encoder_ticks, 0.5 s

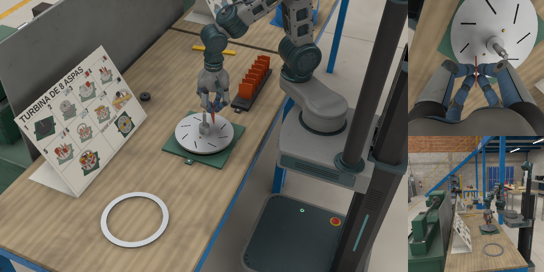R joints 38 -79 4 125 0 51 51, 414 97 102, 0 0 -100, 99 -16 0, 11, tips 0 -14 157, 15 0 157, 0 15 157, -14 0 157. Torso joints 595. Base. Camera -61 1186 1070, 31 -66 -68, -91 -42 -1
2478,1145,2091,3472,2047,2629,2626,11,0,-14,157,15,0,157,0,15,157,-14,0,157,595,0,0,2048

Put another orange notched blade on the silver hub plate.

2476,1147,2072,3462,2046,2657,2626,22,0,-21,157,21,0,157,0,21,157,-20,0,157,595,0,0,2048
